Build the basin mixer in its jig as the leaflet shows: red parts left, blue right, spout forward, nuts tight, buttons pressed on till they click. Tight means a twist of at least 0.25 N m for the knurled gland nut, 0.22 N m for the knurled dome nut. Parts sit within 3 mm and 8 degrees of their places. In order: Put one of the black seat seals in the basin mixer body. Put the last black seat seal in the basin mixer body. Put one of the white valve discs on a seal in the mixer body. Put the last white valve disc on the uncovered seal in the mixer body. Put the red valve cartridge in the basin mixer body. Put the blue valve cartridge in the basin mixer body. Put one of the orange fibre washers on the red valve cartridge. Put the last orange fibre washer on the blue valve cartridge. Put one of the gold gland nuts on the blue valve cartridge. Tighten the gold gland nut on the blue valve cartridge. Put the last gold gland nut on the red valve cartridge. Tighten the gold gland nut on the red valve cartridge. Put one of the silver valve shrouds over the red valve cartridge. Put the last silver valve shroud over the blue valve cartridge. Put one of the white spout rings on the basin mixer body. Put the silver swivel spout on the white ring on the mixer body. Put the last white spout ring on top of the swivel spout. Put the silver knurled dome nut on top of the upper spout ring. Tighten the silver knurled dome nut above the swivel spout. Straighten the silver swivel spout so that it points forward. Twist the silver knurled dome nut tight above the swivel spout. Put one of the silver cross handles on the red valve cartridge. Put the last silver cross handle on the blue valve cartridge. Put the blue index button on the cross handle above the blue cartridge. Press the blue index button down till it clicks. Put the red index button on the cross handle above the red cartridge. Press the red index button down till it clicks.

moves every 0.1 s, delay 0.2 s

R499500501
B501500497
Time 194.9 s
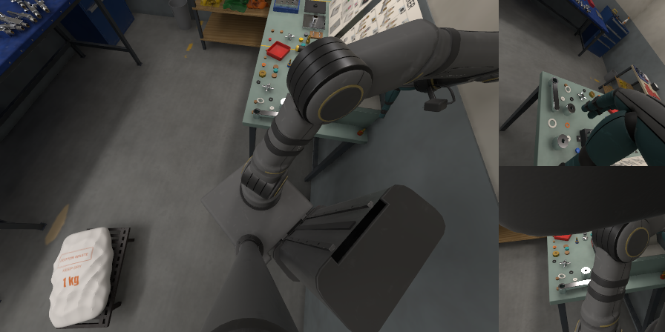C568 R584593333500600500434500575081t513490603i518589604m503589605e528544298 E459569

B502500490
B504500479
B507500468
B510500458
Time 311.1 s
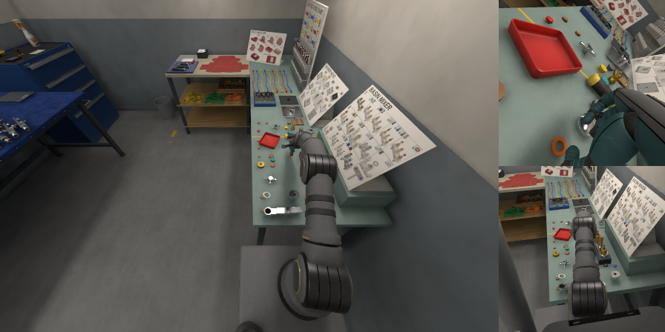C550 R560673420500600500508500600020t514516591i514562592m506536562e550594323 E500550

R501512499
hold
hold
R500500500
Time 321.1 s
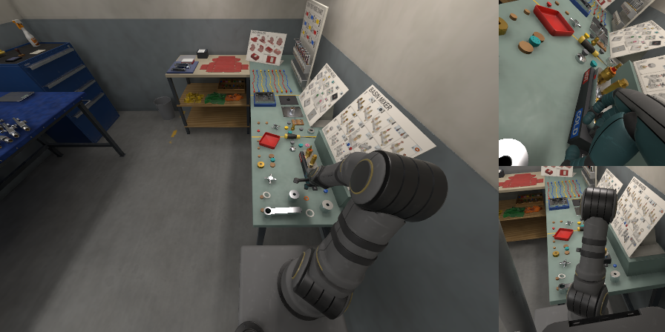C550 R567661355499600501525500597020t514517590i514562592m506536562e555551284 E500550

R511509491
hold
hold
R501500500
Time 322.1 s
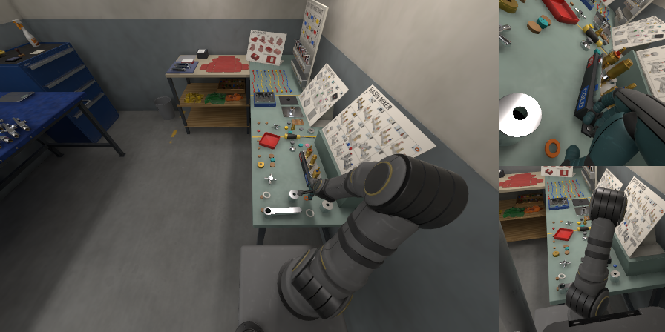C550 R570667350500600500525500597020t514517590i514562592m506536562e561554285 E500550

R501529499
R500522499
R500512500
hold
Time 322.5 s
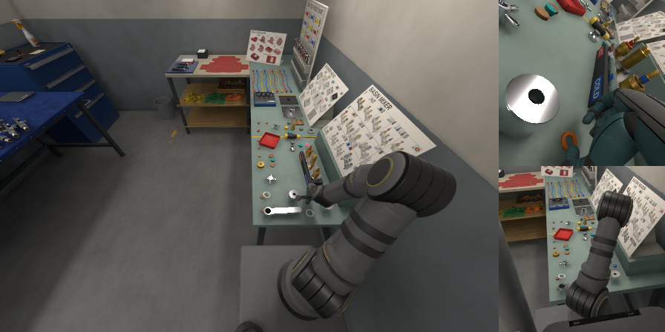C550 R570677349500600500525500597020t514517590i514562592m506536562e568560291 E500550

R500502500
hold
R500500500
hold
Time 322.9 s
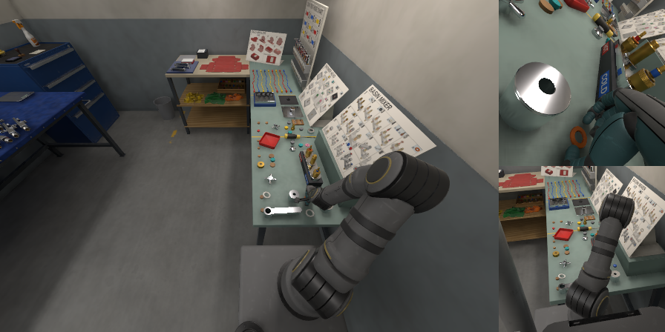C550 R570679349500600500525500597020t514517590i514562592m506536562e569561292 E500550

Rt500505500i500495500
R500500501
Ri500495500
Ri500495500
Rt500501500i500495500
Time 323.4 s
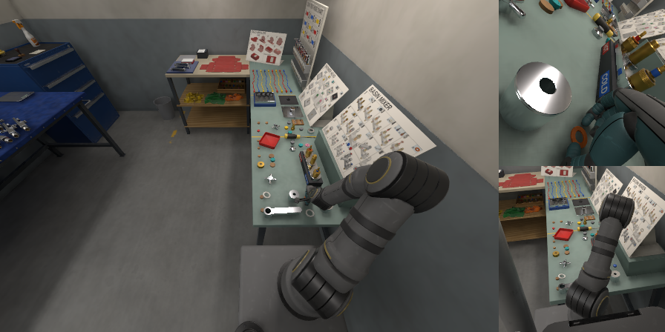C550 R570680350500600500525500597013t514521590i514557592m506536562e569561292 E500550

R501500500t501502500i501495500
Rt501503500i501495500
Rt500499500i500499500
Rt499502499i500497498m500500499
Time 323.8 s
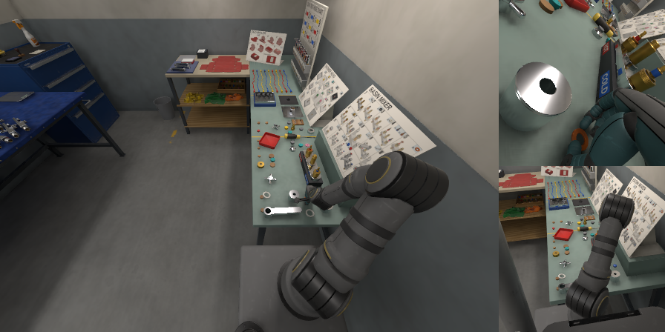C550 R570679350500600500525500597010t515522591i515553592m506536562e569561292 E500550

R500501500t500503498i501496497m500500497
Rt500505498
Ri501495498m500500497
R500498501m500500497
R500495501
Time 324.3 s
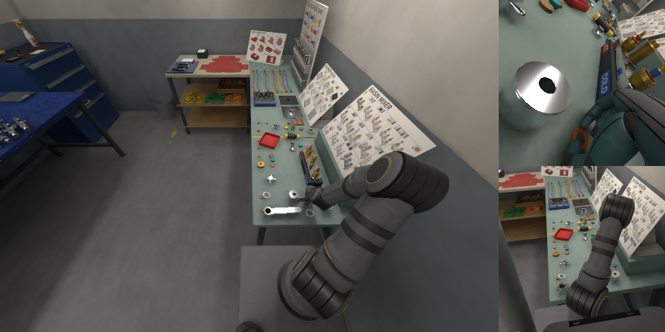C550 R570680349500600500525500597010t515523591i515554592m506537559e569561292 E500550

R500490500
R500487500m500500498
R500484500
R500482500
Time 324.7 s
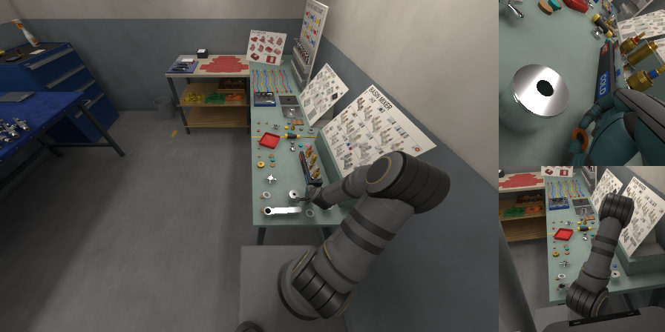C550 R570677349500600500525500597009t515523591i515554592m506537556e567559291 E500550

R500484500m500501499
hold
hold
hold
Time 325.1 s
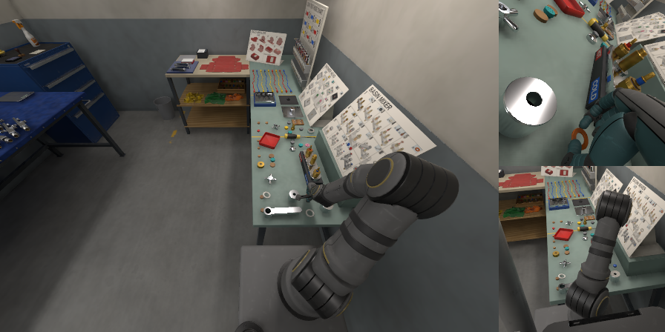C550 R570672349500600500525500597010t515523591i515554592m506537555e564556287 E500550

hold
R502490504
R504480509
R509467518500501500500
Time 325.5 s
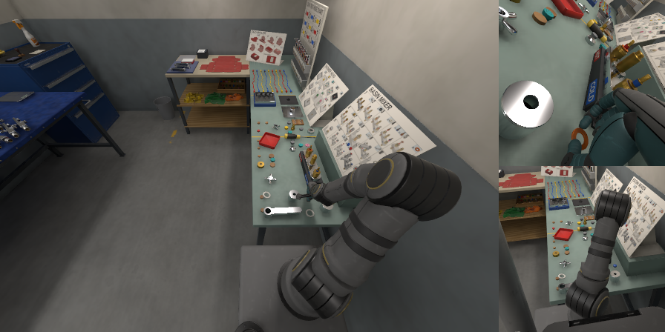C550 R570670350500600500525500597010t515523591i515554592m506537554e564555287 E500550

R513459527500502500500
R517454534
R519454539501502500500
R520457540501502500500
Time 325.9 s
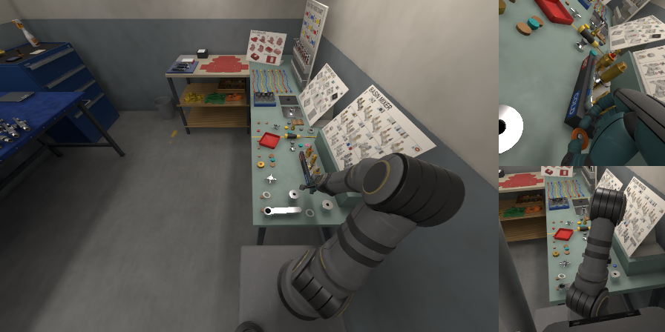C550 R574659357500600500526500597010t515523591i515554592m506538554e558552283 E500550

R519463540501503500500
R517473536
R515485530
R511498520500501500500
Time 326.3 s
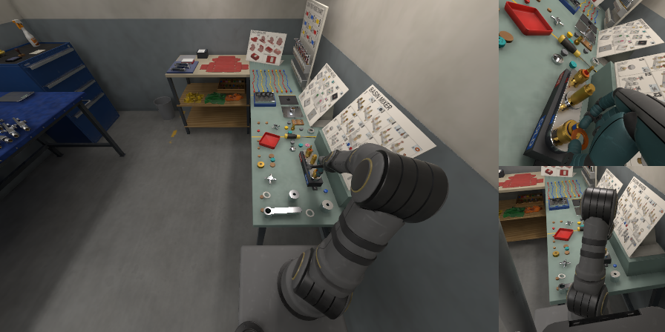C550 R580646370500600501529499596010t515523591i515554592m506538554e554552286 E500550

R507507513
R503508506
R501506503
hold
